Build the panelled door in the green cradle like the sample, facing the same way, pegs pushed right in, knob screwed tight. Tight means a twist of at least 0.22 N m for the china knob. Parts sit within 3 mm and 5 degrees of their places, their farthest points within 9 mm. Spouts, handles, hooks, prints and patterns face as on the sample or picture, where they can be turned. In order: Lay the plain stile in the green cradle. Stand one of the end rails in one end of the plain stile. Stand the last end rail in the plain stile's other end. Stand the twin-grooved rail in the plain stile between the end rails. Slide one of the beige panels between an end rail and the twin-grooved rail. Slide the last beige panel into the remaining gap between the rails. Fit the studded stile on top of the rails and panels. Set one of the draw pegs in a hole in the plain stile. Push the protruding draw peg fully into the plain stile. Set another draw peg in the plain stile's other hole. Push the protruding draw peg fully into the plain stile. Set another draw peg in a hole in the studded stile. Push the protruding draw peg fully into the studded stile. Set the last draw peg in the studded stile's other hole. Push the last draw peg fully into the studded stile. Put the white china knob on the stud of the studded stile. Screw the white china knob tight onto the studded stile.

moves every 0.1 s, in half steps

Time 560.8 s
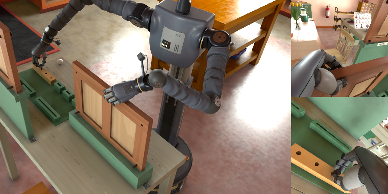C541 R367780635500600500428500430009t515534624i524558625m506558625r490540563l479539556e438676664 L485703492451570552576506564018t517469624i521435626m504437624r487438621l473440609e593714498

Rr500500497
Rr500500497l500500498
Rr500500497l500500498
R500496500
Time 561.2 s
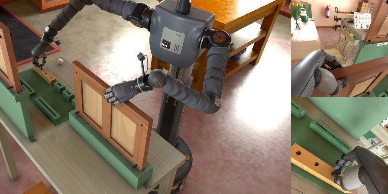C541 R367780636500600500428500430009t515534624i524558625m506558625r490540559l479540553e438676664 L485703492451570552576506564018t517469624i521435626m504437624r487438621l473440609e593714498

R500492498
R500484498t502512496r500501498l500501498
R500478498
R504470494
